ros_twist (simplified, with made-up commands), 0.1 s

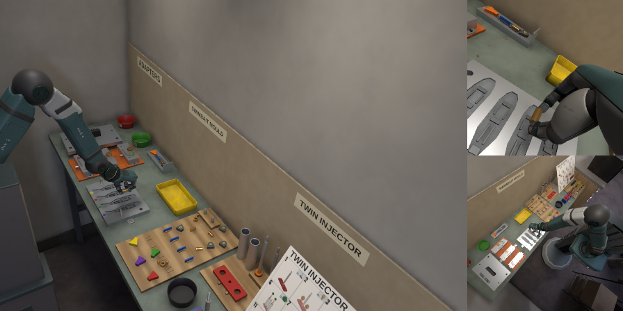R 188 -479 66, 18 1 -98, -4 -100 -2, 10, tips 15 29 125, 15 64 126, 7 44 66. Base. Camera -929 -81 1069, 64 -53 -57, -57 -81 12

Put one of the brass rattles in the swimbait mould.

twist: {linear: {x: 0.000, y: 0.000, z: 0.000}, angular: {x: 0.00, y: 0.00, z: 0.00}}
gripper: {position: 0.000}
thumb: {thumb_x: 0.000, thumb_y: 0.000, thumb_z: 0.000}
index: {index_x: 0.000, index_y: 0.000, index_z: 0.000}
middle: {middle_x: 0.000, middle_y: 0.000, middle_z: 0.000}
cmd_vel: {linear: {x: 0.133, y: 0.000}, angular: {z: 0.00}}
